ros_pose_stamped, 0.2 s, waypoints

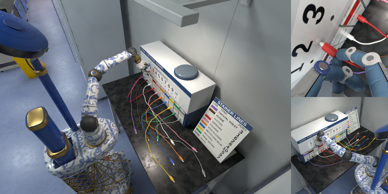R 640 297 1049, 45 -1 -89, -89 3 -45, 13, tips 0 28 102, 6 0 142, -10 0 145. Base. Camera 114 -739 1892, 31 64 -70, 88 -47 -3
pose: {position: {x: 0.6395, y: 0.2966, z: 1.0490}, orientation: {x: -0.676, y: 0.700, z: -0.164, w: 0.163}}
gripper: {position: 0.0133}
thumb: {thumb_x: 0.0000, thumb_y: 0.0280, thumb_z: 0.1021}
index: {index_x: 0.0057, index_y: -0.0002, index_z: 0.1421}
middle: {middle_x: -0.0102, middle_y: 0.0005, middle_z: 0.1445}
base: {forward: 0.0000, left: 0.0000, turn_left: 0.000}

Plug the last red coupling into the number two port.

pose: {position: {x: 0.6481, y: 0.2974, z: 1.0518}, orientation: {x: -0.678, y: 0.697, z: -0.166, w: 0.165}}
gripper: {position: 0.0176}
thumb: {thumb_x: 0.0000, thumb_y: 0.0280, thumb_z: 0.1018}
index: {index_x: -0.0123, index_y: -0.0027, index_z: 0.1307}
middle: {middle_x: 0.0083, middle_y: -0.0032, middle_z: 0.1340}
base: {forward: 0.0001, left: 0.0000, turn_left: 0.000}
